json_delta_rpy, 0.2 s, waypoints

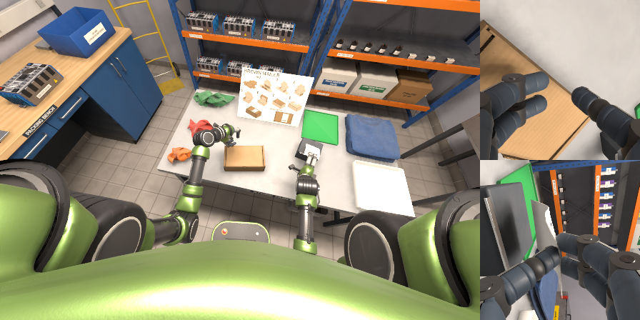R 499 -330 154, 92 -38 -11, 10 -4 99, 0, tips 0 -7 144, 12 5 146, -12 4 146. L 582 62 145, 34 -33 -88, 63 -62 47, 20, tips 0 19 145, 12 -18 146, -12 -18 147. Base. Camera 95 4 868, 45 3 -89, 6 -100 0

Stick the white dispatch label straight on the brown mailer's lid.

{"right": {"position": {"x": 1.1, "y": 41.4, "z": -0.7}, "rotation": {"roll": 0.0, "pitch": 0.1, "yaw": 3.0}, "thumb": {"thumb_x": 0.0, "thumb_y": 13.8, "thumb_z": -7.1}, "index": {"index_x": 0.0, "index_y": -12.6, "index_z": -5.7}, "middle": {"middle_x": 0.0, "middle_y": -11.8, "middle_z": -5.5}}, "left": {"position": {"x": 0.1, "y": 0.0, "z": 0.2}, "grip": 0.15, "thumb": {"thumb_x": 0.0, "thumb_y": -0.6, "thumb_z": -0.1}, "index": {"index_x": 0.0, "index_y": -0.1, "index_z": 0.0}, "middle": {"middle_x": 0.0, "middle_y": 0.3, "middle_z": -0.1}}, "base": {"forward": 0.1, "left": 0.0, "turn_left": 0.0}}
